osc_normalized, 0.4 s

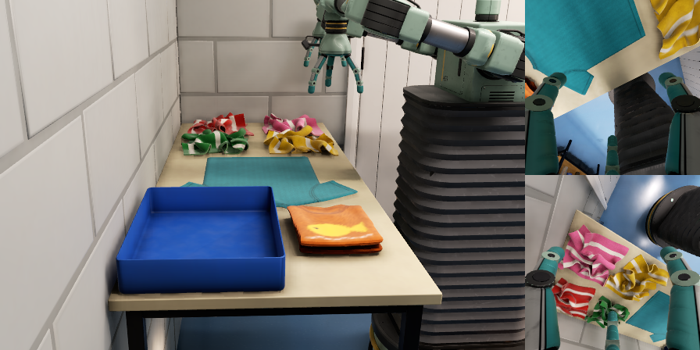R 396 -518 275, 0 0 -100, 0 100 0, 142, tips 0 -82 147, 71 41 147, -71 41 147. L 453 -2 264, 0 0 -100, 1 -100 0, 142, tips 0 80 147, 69 -40 147, -69 -40 147. Base. Camera 751 1538 506, -6 -95 -31, -100 6 1

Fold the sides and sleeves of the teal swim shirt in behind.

[0.000, -0.003, -0.001, 0.000, 0.000, 0.000, -1.00, 0.000, 0.000, 0.000, 0.000, 0.000, 0.000, 0.000, 0.000, 0.000, -0.001, 0.046, -0.049, 0.001, 0.001, 0.181, -0.54, 0.000, -0.052, 0.002, -0.074, 0.037, 0.002, 0.074, 0.042, 0.002, 0.000, 0.000, 0.000]
